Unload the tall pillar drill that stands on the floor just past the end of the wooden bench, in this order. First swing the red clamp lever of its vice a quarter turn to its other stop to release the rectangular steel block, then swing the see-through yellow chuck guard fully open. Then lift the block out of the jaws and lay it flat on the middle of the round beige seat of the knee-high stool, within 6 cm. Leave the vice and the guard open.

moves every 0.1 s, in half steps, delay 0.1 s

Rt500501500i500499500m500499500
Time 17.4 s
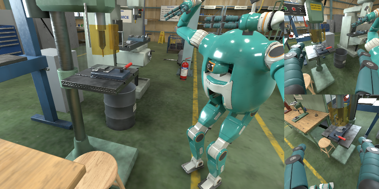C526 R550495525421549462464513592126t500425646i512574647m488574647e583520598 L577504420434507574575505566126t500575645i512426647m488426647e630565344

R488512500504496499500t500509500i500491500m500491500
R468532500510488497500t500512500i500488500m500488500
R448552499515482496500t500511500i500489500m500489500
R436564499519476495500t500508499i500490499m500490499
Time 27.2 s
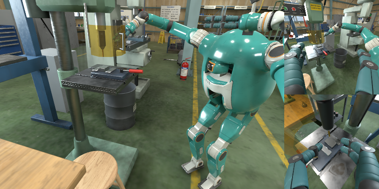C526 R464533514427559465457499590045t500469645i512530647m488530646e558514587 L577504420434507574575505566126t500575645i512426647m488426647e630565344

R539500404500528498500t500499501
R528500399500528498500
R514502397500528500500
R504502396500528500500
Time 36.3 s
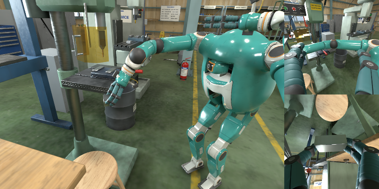C526 R465588408445582486525501403063t500458645i512538646m488538646e524538488 L577504420434508574575505566126t500575645i512426647m488426647e629565344

R515552435
R511540449500496500500
R506522469
R504506486
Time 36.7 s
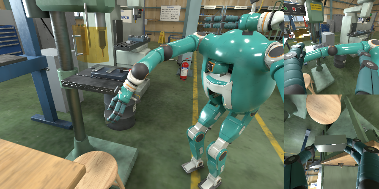C526 R468599395446582484529501404063t500458645i512538646m488538646e535544470 L577504420434507574575505566126t500575645i512426647m488426647e629565344

R500498498
hold
hold
hold
R502498500
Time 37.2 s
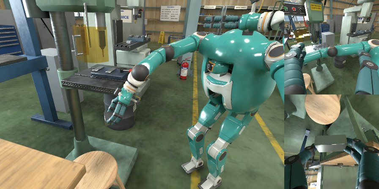C526 R468600394445582484529500404063t500458645i512538646m488538646e537544468 L577504420434507574575505566126t500575645i512426647m488426647e629565344

R502504500 L500506500
R502514500e489514505 L498514500e505510495
R502526500e483526510 L498524500500500498500e504516488
R502532502e478534511 L500530500e500524488
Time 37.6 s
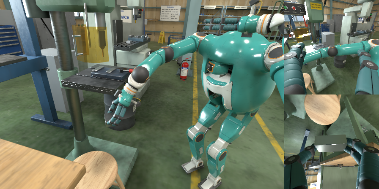C526 R468603394446582484529500404063t500458645i512538646m488538646e536546468 L576507420434508574575505566126t500575645i512426647m488426647e630567344

R500530500500500500500e478536511 L500534500e499530490
R502538500e481544509 L502542500e501540490
R500544500e483546508 L502546500e501544492
R500538500e483542508 L502542500e501540494
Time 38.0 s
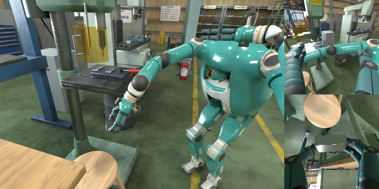C526 R468613394446583484528501404063t500458645i512538646m488538646e532555470 L576515420434508574575504566126t500575645i512426647m488426647e630574341

R500534500e485540508 L502538502e499536494
R500528498e487538506 L502534502e499532492
R500532500e487540506 L502538500e510530489
R502536500e487542506 L500540500e531522482
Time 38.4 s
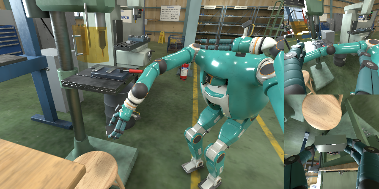C526 R468621394446582484528500404063t500458645i512538646m488538646e529564472 L576524420434508574575504566126t500575645i512426647m488426647e630582340

R502534500e489540505 L502540500e556508473
R502532500e489538505 L504538501e579490470
R500532500e489538505 L504536499e595474473
R500536500e490542503 L502540498e606460480
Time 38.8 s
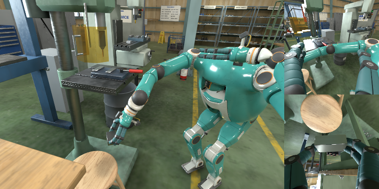C526 R468630394446582484528500404063t500458645i512538646m488538646e527574473 L576533420434508574575504566126t500575645i512426647m488426647e642583335

R502536500e489544505 L502538500e594458491
R502532500e489542505 L500536502e571464500
R500536500e489542505 L498540502e560472504
R500538500e489542505 L498540502e545486508
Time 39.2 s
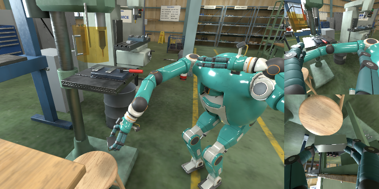C526 R468639394446583484528500404063t500458645i512538646m488538646e525583473 L576542419433508574575504566126t500575645i512426647m488426647e662575332

R500538500e489544505 L500540502e535496509
R500534500e487544504 L504534503500500502500e527502508
R502538500e487546504 L505532507499502504500e521506507
R500538500e487546504 L496546501500502500500e511514506
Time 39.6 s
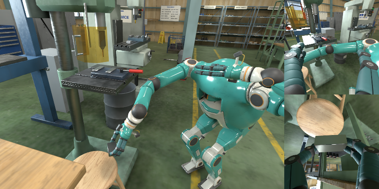C526 R468648394446583484528500404063t500458645i512538646m488538646e522594474 L576550420433507574575505567126t500575645i512426647m488426647e670573334

R500538500e487548504 L486558496503500494500e500530500
R500538500e485548504 L485558492503500494500e490540497
R502536498e485548504 L485556492503500494500e489544494
R500536500e485550504 L485556492503500494500e487548494
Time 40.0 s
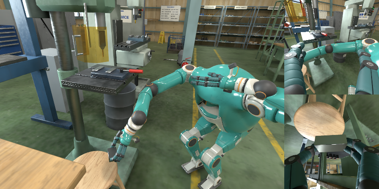C526 R468657394446583484528501404063t500458645i512538646m488538646e519604475 L574562419434508575575502566126t500575645i512426647m488426647e671579334

R500538500e485552504 L485558492503500494500e487550494
R500538500e485554506 L485558492e487550494
R502534500e485552506 L485556492503500496500e487548494
R502530500e485550504 L485554492503500494500e485548494
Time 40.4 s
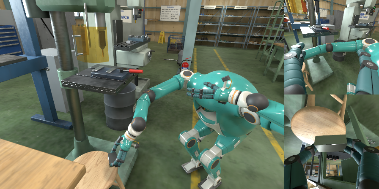C526 R468667394446583484528501404063t500458645i512538646m488538646e516616476 L570575417434509575575498566126t500575645i512426647m488426647e668590333

R500526500e483550504 L487548492e485546494
R500520500500500502500e483546504 L491538495501500496500e487542494
R502510500e492536503 L494526497e491528495
Re498518500 L496512499e496512497
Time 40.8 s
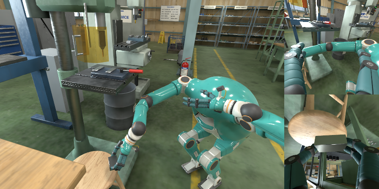C526 R468673394445582484528501404063t500458645i512538646m488538646e512627477 L567585415435510575575494566126t500575645i512426647m488426647e665600332

hold
hold
hold
hold
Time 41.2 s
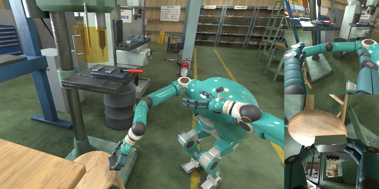C526 R468672394445582484528501404063t500458645i512538646m488538646e512630476 L567586415435510575575495566126t500575645i512426647m488426647e665601331

hold
hold
hold
hold
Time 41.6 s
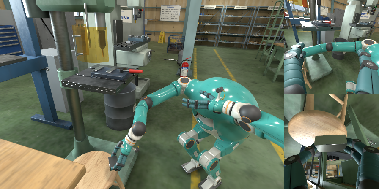C526 R468673394445582484528501404063t500458645i512538646m488538646e512630476 L567586415435510575575494566126t500575645i512426647m488426647e665601331

hold
R479506507500492500500
R454516514498484500500
R433524521498480502500
R425526520498478502500
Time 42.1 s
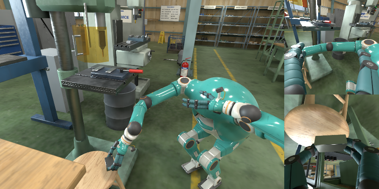C526 R461676396447582479536500407063t500458645i512538646m488538646e511630479 L567586415435510575575494566126t500575645i512426647m488426647e665601331

R420528523500476500500
R422528524500476500500
R429526521498478502500
R444522515498482502500
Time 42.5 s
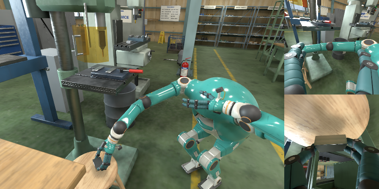C526 R444683401451582470552500414063t500458645i512538646m488538646e510631482 L567586415435510575575494566126t500575645i512426647m488426647e665601331

R460520509500488502500
R476520501500492502500
R486522498
R492520499
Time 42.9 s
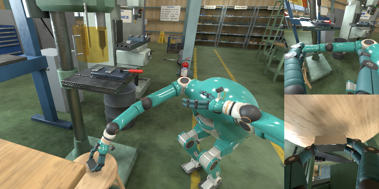C526 R436688402453581466559500419063t500458645i512538646m488538646e512632479 L567586415435510575575494566126t500575645i512426647m488426647e665601331

R496520497 L502500500
R499518496
R498508498
hold
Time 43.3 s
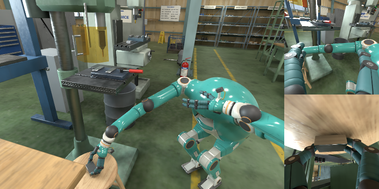C526 R435693402453581466559500419063t500458645i512538646m488538646e514633474 L567586415435510575575494566126t500575645i512426647m488426647e665601331

hold
R500504500500500500500t500529494i500477496m500474495
Rt500510499i500492499m500491499
Rt500499500i500501500m500501500
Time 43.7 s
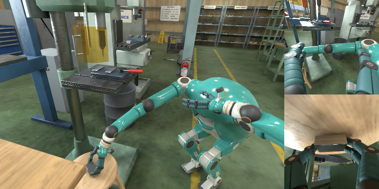C526 R435693402453581465559500419064t500458645i512539646m488539647e515633473 L567586415435510575575495566126t500575645i512426647m488426647e665601331

Rt500498500i500502500m500502500
Rt500498500i500503500m500503500
Rt500497500i500504500m500504500
Rt500496500i500507500m500506500
Rt500497500i500507501m500504500
Rt500499500i500508501
Rt500501500
